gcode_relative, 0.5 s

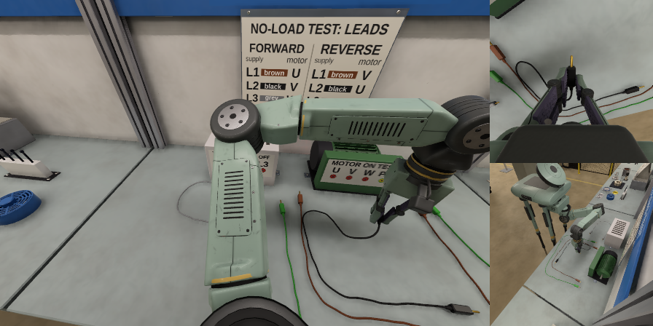R 527 -291 107, 2 2 -100, -42 -91 -3, 13. Base. Head 7 40. Camera 241 10 477, 76 9 -64, 12 -99 0

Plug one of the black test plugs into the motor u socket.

G91 G1 X85.3 Y57.5 Z-18.4 A-1.5 B0.9 C21.2 S0.0
